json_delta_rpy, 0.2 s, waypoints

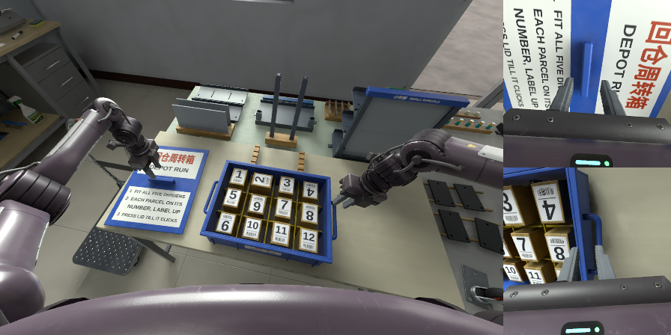R 410 -284 933, 5 25 -97, -20 -95 -25, 24. L 574 372 877, 0 0 -100, 99 -13 0, 40. Base. Head 0 54. Camera 130 0 1514, 58 0 -81, 0 -100 0

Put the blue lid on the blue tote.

{"right": {"position": {"x": -0.2, "y": 0.0, "z": 0.1}, "rotation": {"roll": 0.1, "pitch": -0.1, "yaw": 0.0}}, "left": {"position": {"x": -0.2, "y": -0.1, "z": -5.2}, "rotation": {"roll": 0.0, "pitch": -0.1, "yaw": 0.0}}, "base": {"forward": 0.1, "left": 0.0, "turn_left": 0.0}}
